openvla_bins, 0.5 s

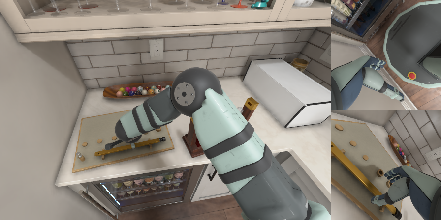R -146 133 665, 0 71 71, -25 -68 68, 66, tips 13 2 105, 17 80 106, 4 81 105, -10 78 102. L -176 874 656, 16 98 15, 21 11 -97, 81, tips 13 10 103, 18 -89 104, 3 -89 105, -11 -90 102. Base. Head -15 45. Camera 1563, 0 -71 -71

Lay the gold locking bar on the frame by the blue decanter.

128 150 150 128 127 129 121 127 135 128 128 119 128 128 119 128 128 119 128 128 128 128 128 128 128 255 128 128 128 128 128 128 128 128 128 128 128 128 128 128 128 128 128
